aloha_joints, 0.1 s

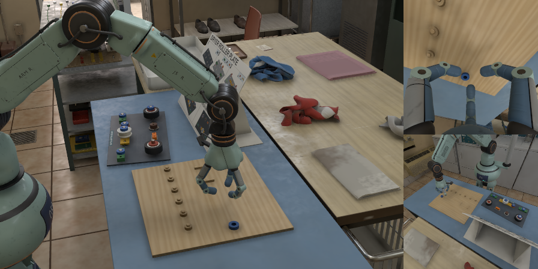R joints 17 44 83 2 49 -13, 556 -168 940, 0 1 -100, 99 -10 -1, 38, tips 0 -27 133, 24 13 132, -23 14 132. Torso joints 321. Base. Camera 260 -1212 1685, 20 86 -47, 97 -25 -4
[0.298, 0.774, 1.453, 0.042, 0.859, -0.222, 0.27, 0.000, -0.027, 0.133, 0.024, 0.013, 0.132, -0.023, 0.014, 0.132, 0.321, 0.000, 0.000, 0.000]

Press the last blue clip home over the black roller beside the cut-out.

[0.358, 0.851, 1.371, 0.039, 0.860, -0.281, 0.27, 0.000, -0.027, 0.133, 0.024, 0.013, 0.132, -0.024, 0.014, 0.132, 0.321, 0.000, 0.000, 0.000]
